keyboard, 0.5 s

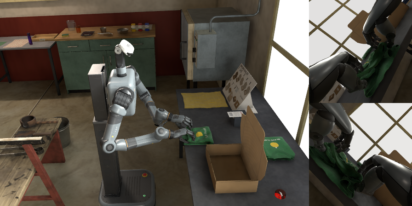R 192 1170 1582, 64 77 0, 76 -63 18, 29, tips 17 24 123, 26 70 125, 6 70 125, -15 70 121. L 190 1166 1715, 64 77 -1, -70 58 42, 30, tips 17 -24 124, 26 -70 125, 6 -70 124, -15 -70 121. Base. Camera 1210, -2 48 87, 100 4 0

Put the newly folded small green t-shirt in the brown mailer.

R> a16 r19 s1 j4 x1 L> a16 r16 w2 j4
